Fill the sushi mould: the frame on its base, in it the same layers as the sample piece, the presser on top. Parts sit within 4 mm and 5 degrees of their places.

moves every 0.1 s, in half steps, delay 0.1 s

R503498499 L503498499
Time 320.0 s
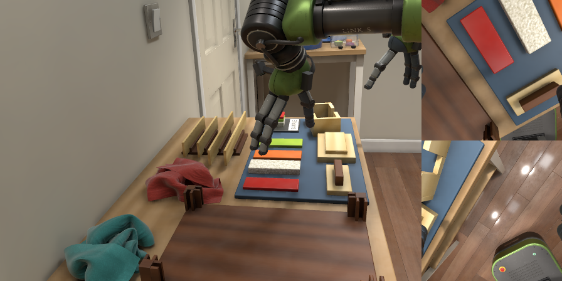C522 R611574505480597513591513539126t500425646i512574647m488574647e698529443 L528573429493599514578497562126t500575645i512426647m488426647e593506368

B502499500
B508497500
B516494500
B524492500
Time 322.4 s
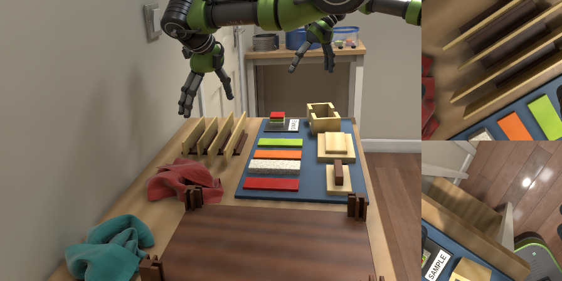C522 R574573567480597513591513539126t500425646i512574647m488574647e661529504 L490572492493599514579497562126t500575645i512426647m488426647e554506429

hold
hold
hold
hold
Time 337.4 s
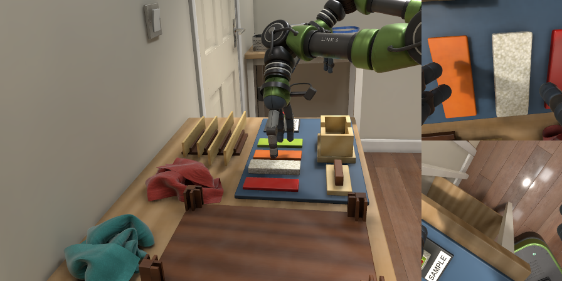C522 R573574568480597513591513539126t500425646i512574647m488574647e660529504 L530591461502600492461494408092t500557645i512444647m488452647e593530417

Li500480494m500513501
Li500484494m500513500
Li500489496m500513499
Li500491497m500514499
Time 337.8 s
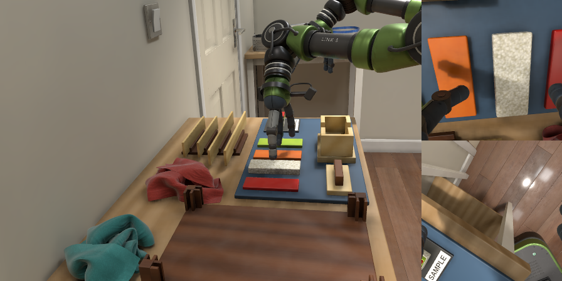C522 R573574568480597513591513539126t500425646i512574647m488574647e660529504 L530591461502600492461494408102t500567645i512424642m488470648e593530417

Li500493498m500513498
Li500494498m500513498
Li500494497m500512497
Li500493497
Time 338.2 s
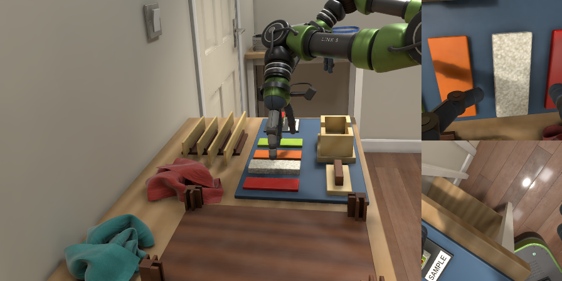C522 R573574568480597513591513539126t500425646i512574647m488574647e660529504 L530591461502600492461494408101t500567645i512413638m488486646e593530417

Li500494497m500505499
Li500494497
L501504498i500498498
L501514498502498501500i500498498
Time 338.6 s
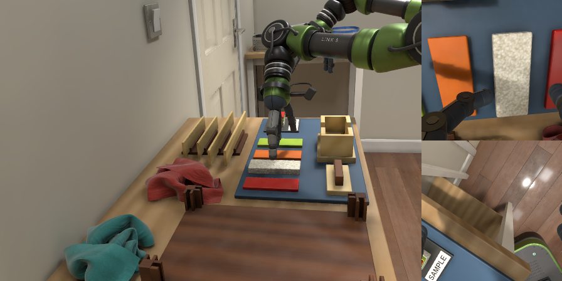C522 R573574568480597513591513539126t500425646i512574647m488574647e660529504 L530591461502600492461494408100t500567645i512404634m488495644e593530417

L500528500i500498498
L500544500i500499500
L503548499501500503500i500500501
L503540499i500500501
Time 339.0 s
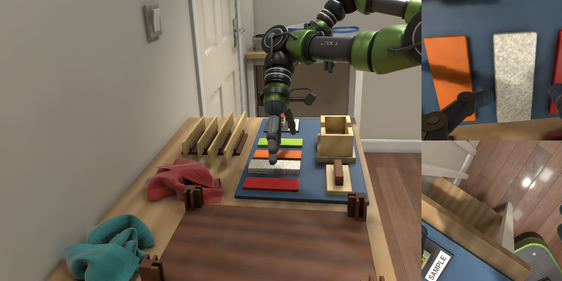C522 R573574568480597513591513539126t500425646i512574647m488574647e660529504 L530594461502600493461494408101t500567645i512402632m488496644e593529418

L503524499i500498499
L501512498i500497497
Li500496497
Li500497497
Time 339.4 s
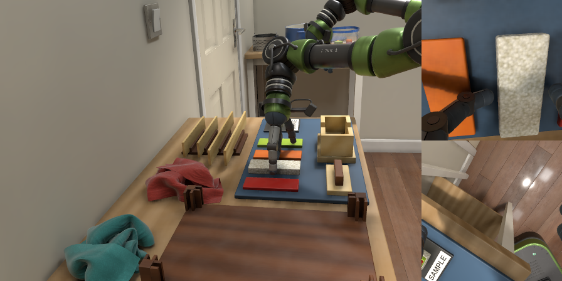C522 R573574568480597513591513539126t500425646i512574647m488574647e660529504 L530601461501600493461494408102t500567645i512400631m488496644e593529418

hold
Li500499499
Lt500497500m500503498
Lt500492502i500500501
Lt500492502i500499500m500503498
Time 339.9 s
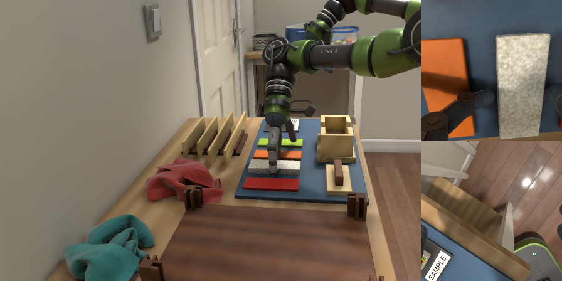C522 R573574568480597513591513539126t500425646i512574647m488574647e660529504 L530601461501600493461494408103t500566645i512397628m488496644e593529418

Lt500492501m500503498
Li500499499
Lt500494500i500498498m500502498
Lt500493501i500498498m500503498
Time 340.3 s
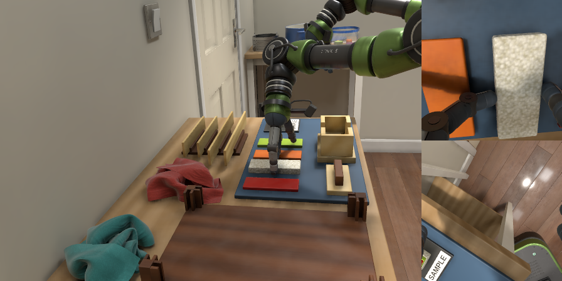C522 R573574568480597513591513539126t500425646i512574647m488574647e660529504 L530601461501600493461494408093t500558647i512397629m488499642e593529418

Lt500492501m500504498
Lt500492501i500498498m500505497
Lt500492501
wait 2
L503496499
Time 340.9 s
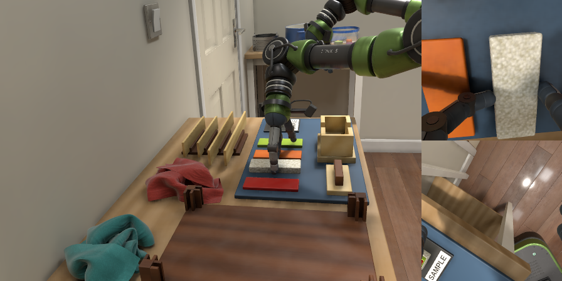C522 R573574568480597513591513539126t500425646i512574647m488574647e660529504 L530601461501600493461494408090t500554647i512396628m488497642e593529418

L503492499
L503478499500502500500
L504462500500504500500
L516444502500516500500
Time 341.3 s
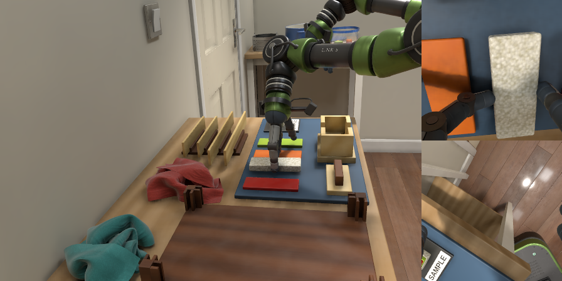C522 R573574568480597513591513539126t500425646i512574647m488574647e660529504 L530599461501600493461494408090t500553648i512395627m488497642e593529418

L528432505500530500500
L545426507500546500500
L556430510500558500500
L565438511500566500500
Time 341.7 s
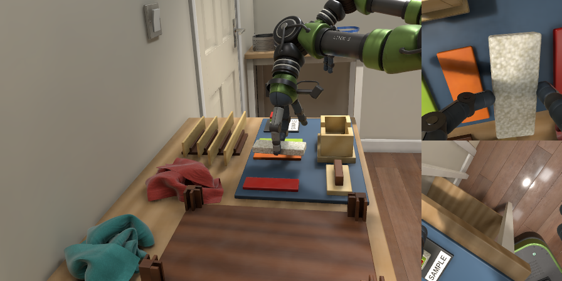C522 R573574568480597513591513539126t500425646i512574647m488574647e660529504 L534589462500600493445494416090t500553648i512395627m488497642e597531414

L566448512500570500500
L566464513500570500500
L566478513500570500500
L566488513500570500500
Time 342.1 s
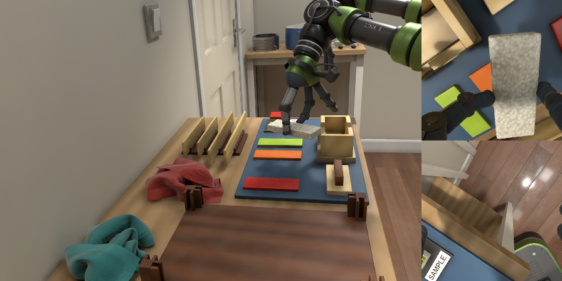C522 R573574568480597513591513539126t500425646i512574647m488574647e660529504 L545581465497600494418494444090t500553648i512395627m488497642e606533406

L566494513500570500500
L566496513500570500500
L566498513501570498500
L568498512503570499500
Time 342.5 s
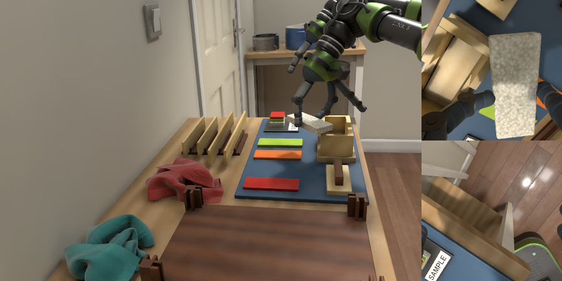C522 R573574568480597513591513539126t500425646i512574647m488574647e660529505 L555580467495600495402494480090t500553648i512395627m488497642e612534397

L566500512503570499500
L565500511502568501500
L560500511500564500500
L550498509500552500500
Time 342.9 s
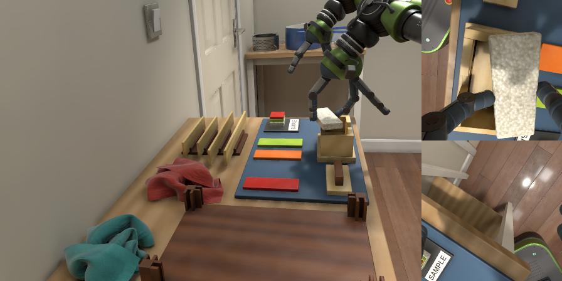C522 R573574568480597513591513539126t500425646i512574647m488574647e660529505 L566580470494600497402494520090t500553648i512395627m488497642e615534387

L536498508503538499500
L520498504503522499500
L511498500
L505498498500504500500
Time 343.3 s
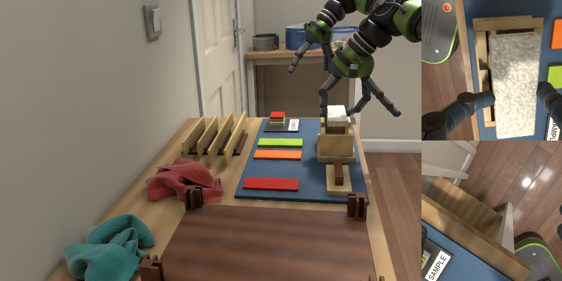C522 R573574568480597513591513539126t500425646i512574647m488574647e660529505 L572580471494600499408494540090t500553648i512395627m488497642e617533382

hold
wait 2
L501500498
L500504500
L498508499
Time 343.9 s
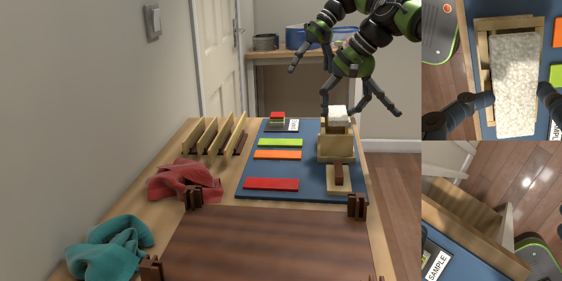C522 R573574568480597513591513539126t500425646i512574647m488574647e660529505 L572580471494600499409494541090t500553648i512395627m488497642e617533382

L498516499
L498528499
L501540498
L501550498
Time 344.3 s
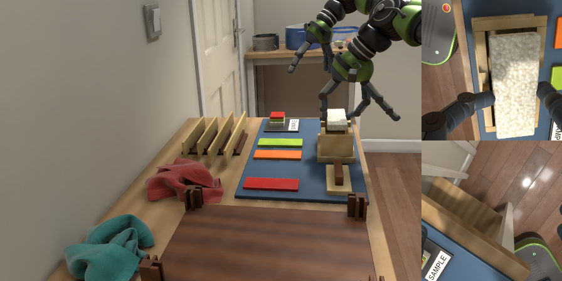C522 R573574568480597513591513539126t500425646i512574647m488574647e660529505 L571582471494600499409494541090t500553648i512395627m488497642e617533382

L503554499
L503550499
L501540498
L501526498
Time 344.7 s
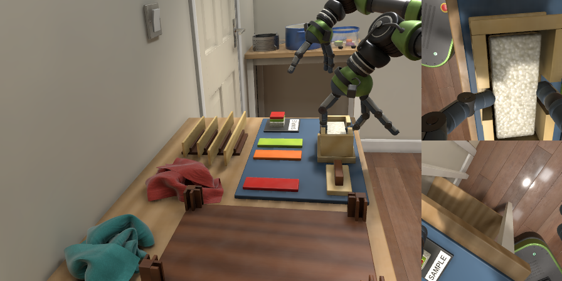C522 R573574568480597513591513539126t500425646i512574647m488574647e660529505 L572592471494600499409495541090t500553648i512395627m488497642e617533382

L501516498
hold
hold
hold
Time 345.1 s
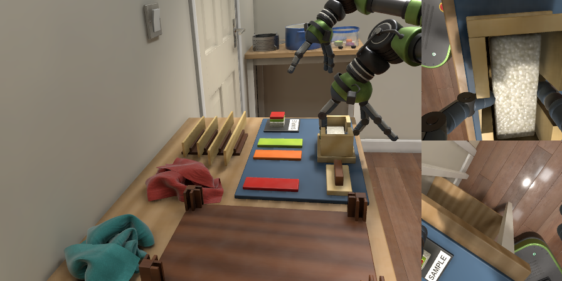C522 R573574568480597513591513539126t500425646i512574647m488574647e660529505 L571595471493600499409494541090t500553648i512395627m488497642e617533382

Lt500503500i500498498m500496502
Lm500495502
Lm500495502
Lt500502501m500496502
Lt500503500m500499501
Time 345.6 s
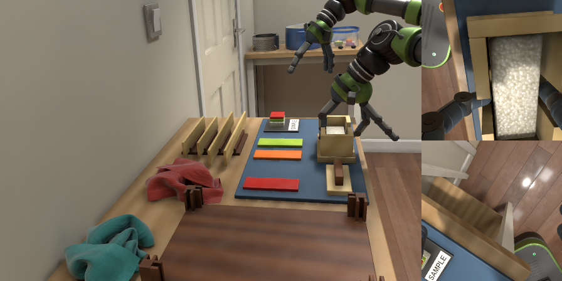C522 R573574568480597513591513539126t500425646i512574647m488574647e660529505 L571595471494600499409494541096t500557648i512394626m488492644e617533382

Lt500504499m500502500
Lt500502499
hold
Lt500502499m500501500
Lt500503499m500500501
Lt500503499
hold
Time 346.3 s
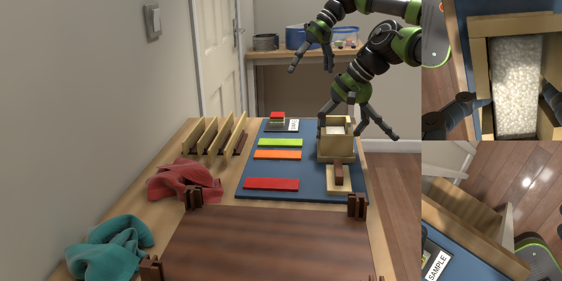C522 R573574568480597513591513539126t500425646i512574647m488574647e660529505 L571595471494600499409494541099t500561646i512394626m488494644e617533382

Lm500499501
hold
L501498498
L503492497
L503478497m500498502
L503456497t500501500
L500434500m500498501
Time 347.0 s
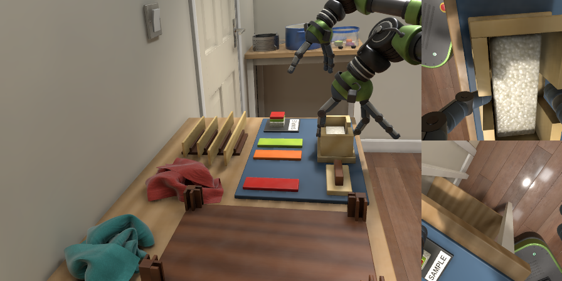C522 R573574568480597513591513539126t500425646i512574647m488574647e660529505 L572593471494600499409494541102t500562646i512394626m488493646e617533382

L500418500500498500500
L491418505500490500500
L484430513500478500500
L472452521500462500500
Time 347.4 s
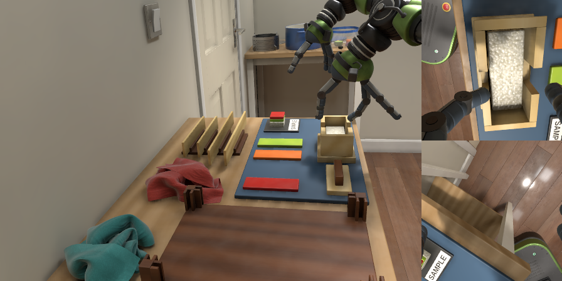C522 R573574568480597513591513539126t500425646i512574647m488574647e660529505 L571581472494600499408494538103t500563646i512394626m488492647e617533382

L462472530500448500500
L456488534500438500500m500501500
L453498537500432500500
L450506538500430500500
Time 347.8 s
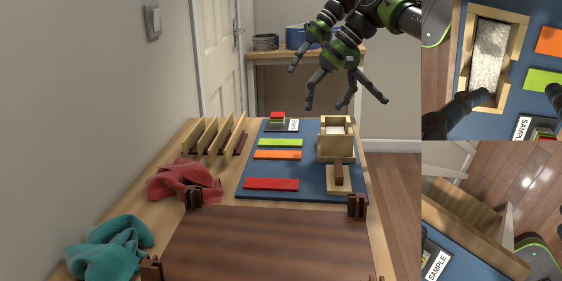C522 R573574568480597513591513539126t500425646i512574647m488574647e660529505 L565576477494600498401495510103t500563646i512394626m488492647e613534393

L450514538500428500500
L450522538500430500500
L450528538500430500500
L450532538501430498500
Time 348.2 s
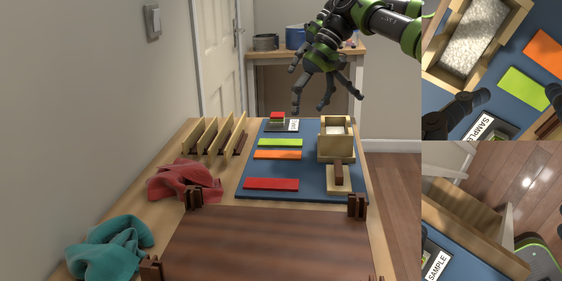C522 R573574568480597513591513539126t500425646i512574647m488574647e660529505 L558578482496600496403495475103t500563646i512394626m488492647e608533408

L450534538501430498500
L448534537501430498500
L450536538500430500500
L451534536500430500500
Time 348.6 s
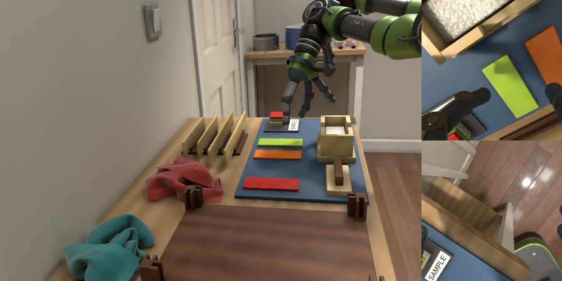C522 R573574568480597513591513539126t500425646i512574647m488574647e660529504 L550584489499600495421496439103t500563646i512394626m488492647e600529423

L454534535500434500500
L458528529500442500500
L468520522500454500500
L480512513500470500500
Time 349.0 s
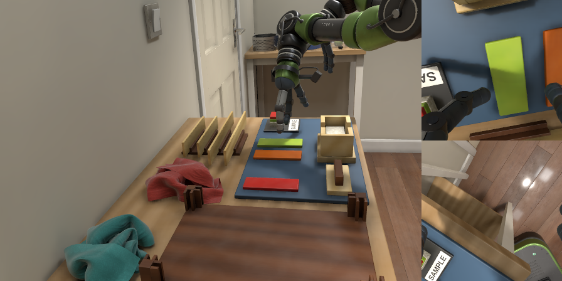C522 R573574568480597513591513539126t500425646i512574647m488574647e660529504 L541591496501600495452496412103t500563646i512394626m488492647e590522437

hold
hold
L499498497
hold
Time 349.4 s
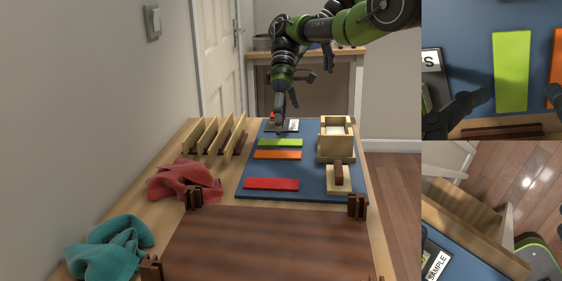C522 R573574568480597513591513539126t500425646i512574647m488574647e660529504 L539592497502600495460496408103t500563646i512394626m488492647e587518442

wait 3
Lt500499500m500502499
hold
hold
Lm500502499
hold
Lm500501499
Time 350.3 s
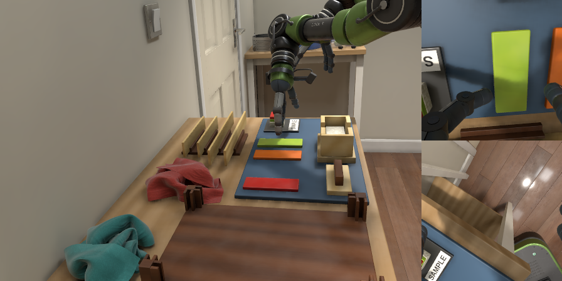C522 R573574568480597513591513539126t500425646i512574647m488574647e660529504 L539592497502600495460496408101t500562646i512394626m488495645e586518442

Lm500501499
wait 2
L501506498
L501514498503498499500
L501528498
L499538497
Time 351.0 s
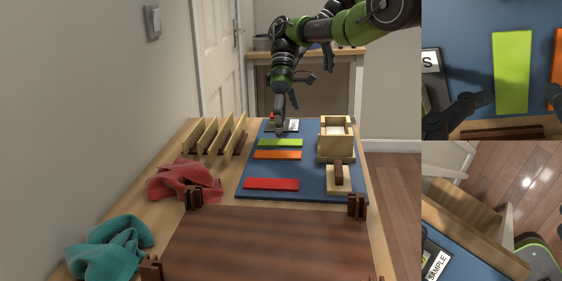C522 R573574568480597513591513539126t500425646i512574647m488574647e660529504 L539593497502600495461497408100t500562646i512394626m488496644e586517442

L499542497
L501540498
L501528498
L501518498
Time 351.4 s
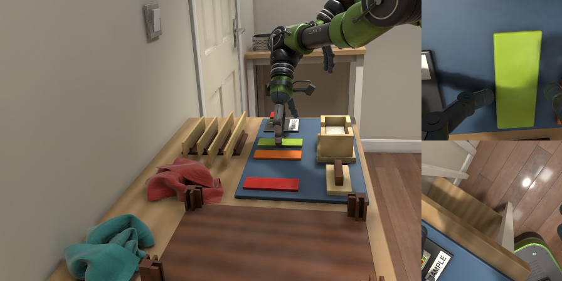C522 R573574568480597513591513539126t500425646i512574647m488574647e660529504 L538600497502600496461497408100t500562646i512394626m488496644e585516444

L501508498
hold
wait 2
Lt500497500
Lt500493501m500503498
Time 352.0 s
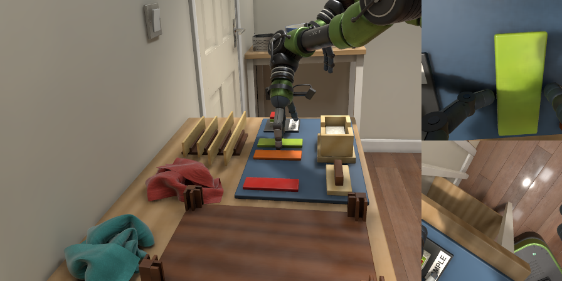C522 R573574568480597513591513539126t500425646i512574647m488574647e660529504 L539602497502600496461497408100t500562646i512394626m488496644e584515446

L501498496t500493501m500504498
Lt500493501m500504498
Lt500493501m500504498
Lt500492501
Lm500505498
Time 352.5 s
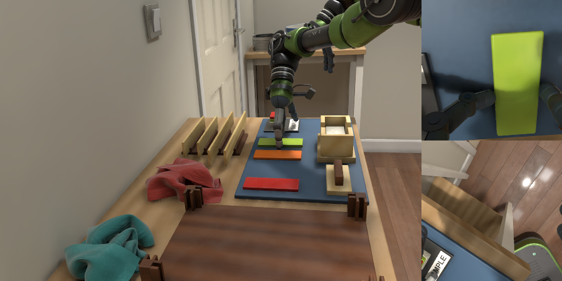C522 R573574568480597513591513539126t500425646i512574647m488574647e660529504 L539602497502600496461497408093t500556647i512394626m488498643e584515445

Lm500505497
hold
hold
L501496498
L501492498
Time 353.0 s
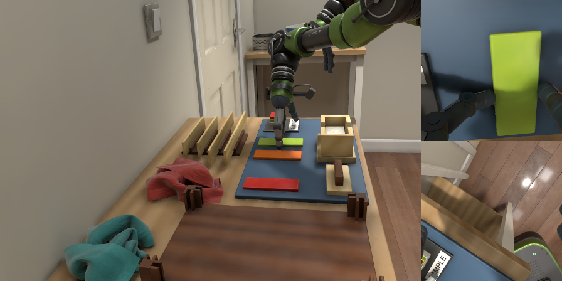C522 R573574568480597513591513539126t500425646i512574647m488574647e660529504 L539602497502600496461497408092t500555647i512394626m488498643e584515445

L501478496
L504464495500504500500
L513446488500516500500
L525434482500530500500
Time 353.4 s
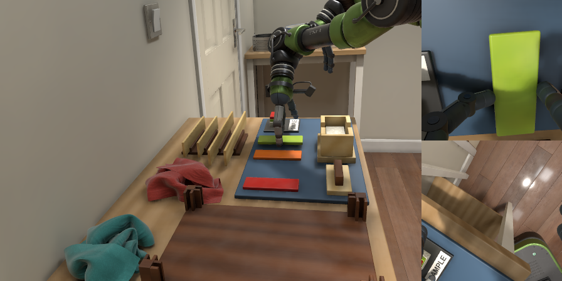C522 R573574568480597513591513539126t500425646i512574647m488574647e660529504 L539599497502600496461497408091t500554647i512394626m488497643e585516444

L535428471500546500500
L545430464500558500500
L551438458500566500500
L552448456500570500500
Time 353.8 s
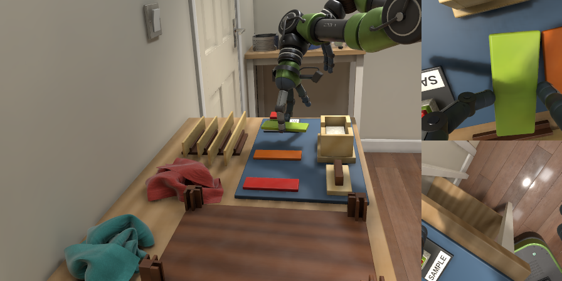C522 R573574568480597513591513539126t500425646i512574647m488574647e660529504 L543588494501600496442498419091t500554647i512394626m488497643e593524434

L552462456498570499500
L551476458498570499500
L553488459500570500500
L553494459500572500500
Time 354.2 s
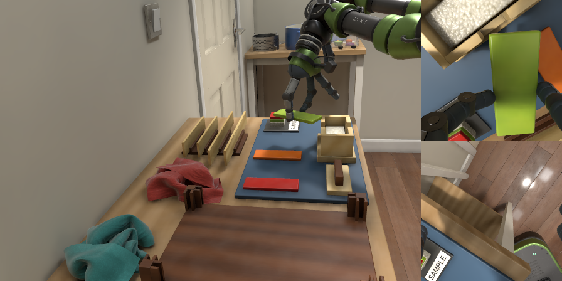C522 R573574568480597513591513539126t500425646i512574647m488574647e660529504 L552581487500600495415498447091t500554647i512394626m488497643e602530420

L554498457500572500500
L551498458500570500500
L551500458502570501500
L553498459502570501500
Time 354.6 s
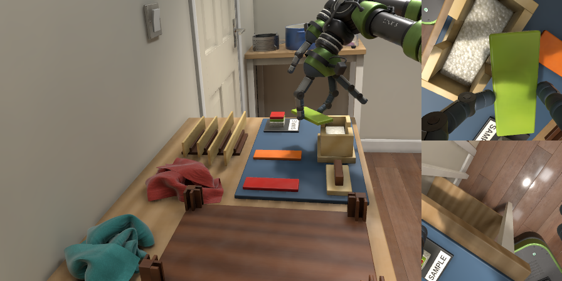C522 R573574568480597513591513539126t500425646i512574647m488574647e660529504 L560581481498600495401498485091t500554647i512394626m488497643e609534405

L551500460502568501500
L547498463500564500500
L539498468500552500500
L529498477500538500500
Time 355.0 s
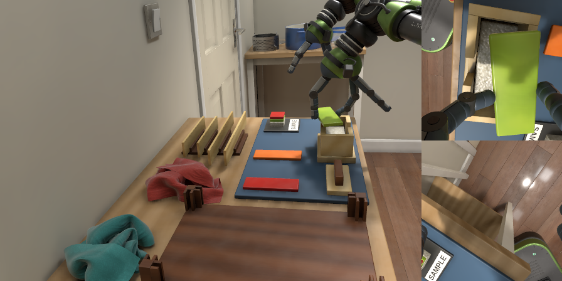C522 R573574568480597513591513539126t500425646i512574647m488574647e660529505 L567581475497600497402497520091t500554647i512394626m488497643e614534390

L519500486
L509500493502510501500
hold
hold
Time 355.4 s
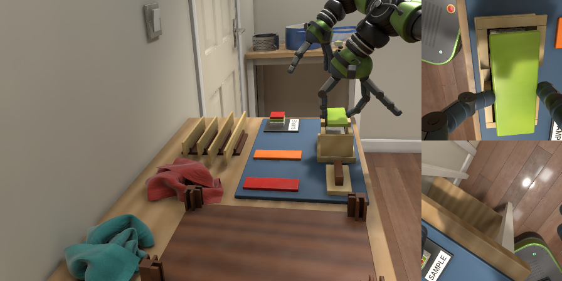C522 R573574568480597513591513539126t500425646i512574647m488574647e660529505 L572581472496600498408497540091t500554647i512394626m488497643e616533384

hold
L501500498
L501502498
L501510498498502499500
L499520497
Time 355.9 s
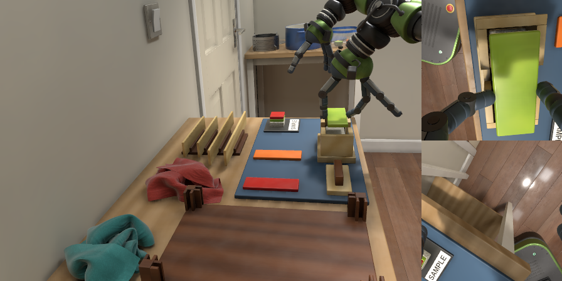C522 R573574568480597513591513539126t500425646i512574647m488574647e660529505 L572581472496600498409497540091t500554647i512394626m488497643e616533383

L499534497
L501542498
L501544498
L503538499
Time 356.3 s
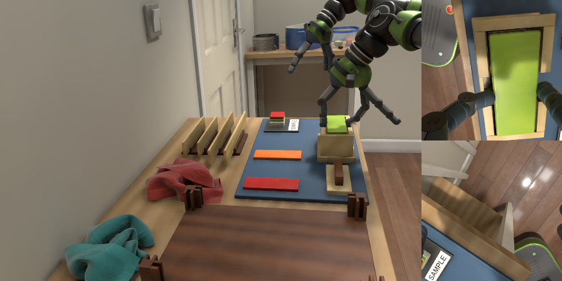C522 R573574568480597513591513539126t500425646i512574647m488574647e660529505 L572586471496600497409498541091t500554647i512394626m488497643e616533383

L501526498
L501514498
L501506498
hold
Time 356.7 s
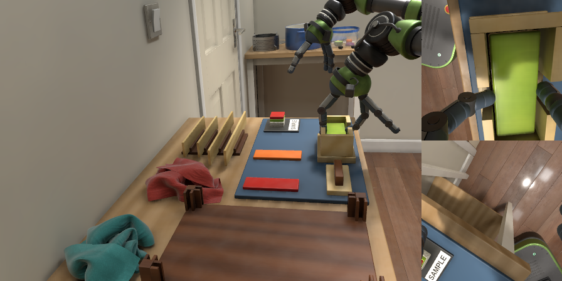C522 R573574568480597513591513539126t500425646i512574647m488574647e660529505 L572591472496600497409498541091t500554647i512394626m488497643e616533383

hold
Lt500502500m500498501
Lt500503500
Lt500503500
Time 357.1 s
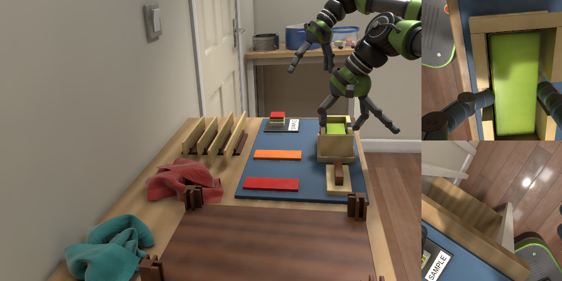C522 R573574568480597513591513539126t500425646i512574647m488574647e660529505 L572591472496600497409497541093t500555647i512394626m488496643e616533383

Lt500503500m500500501
Lt500500501
Lt500499500
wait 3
Lm500501499
hold
hold
L503494499t500499500m500501499
L503486499t500498500
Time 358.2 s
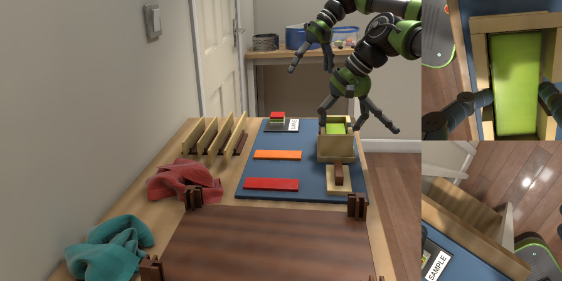C522 R573574568480597513591513539126t500425646i512574647m488574647e660529505 L572591471496600497409498541094t500556647i512394626m488496644e616533383

L501466496t500497500
L498450495500496500500m500502500
L486442488500486500500
L473446483500472500500
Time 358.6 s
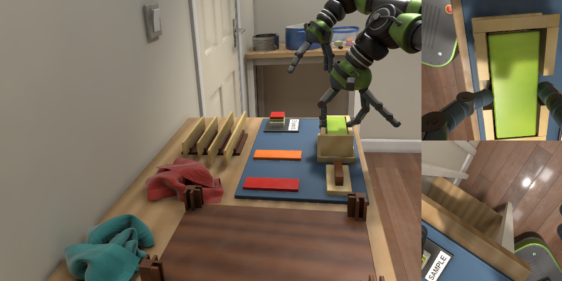C522 R573574568480597513591513539126t500425646i512574647m488574647e660529505 L572587471496600497409497541093t500555647i512394626m488495644e616533383

L454462471500456500500t500500501
L439480463500442500500m500503499
L432492455500434500500m500504499
L428498454500430500500
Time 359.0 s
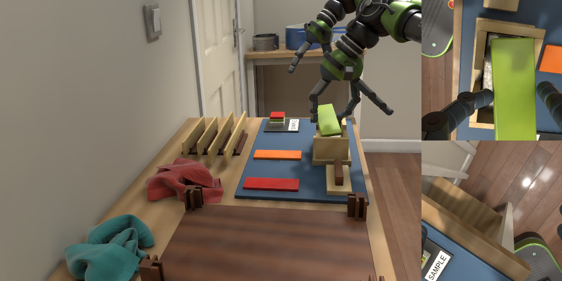C522 R573574568480597513591513539126t500425646i512574647m488574647e660529505 L565580468497600497402498521093t500555648i512394626m488496645e616534386

L428500454499428502500t500503499m500499500
L430500455499430502500t500504498
L449500467497450501500t500504498
Lt500505498
